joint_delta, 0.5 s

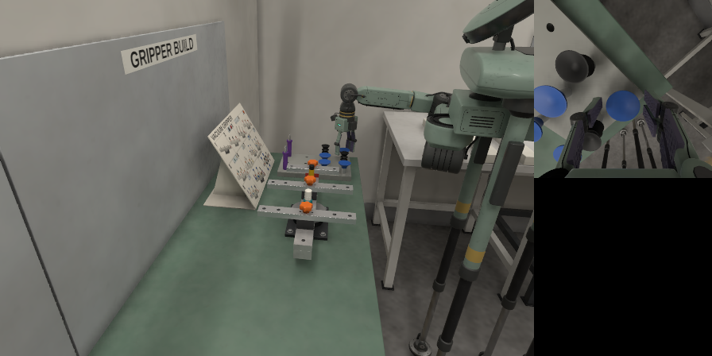R joints 98 97 -83 106 -81 95 44, 567 -337 69, 0 0 -100, -57 -82 0, 66. Torso joints 611. Base. Camera 389 1102 644, 31 -84 -45, -94 -35 -1

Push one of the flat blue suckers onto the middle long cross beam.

R503497499505496494501470
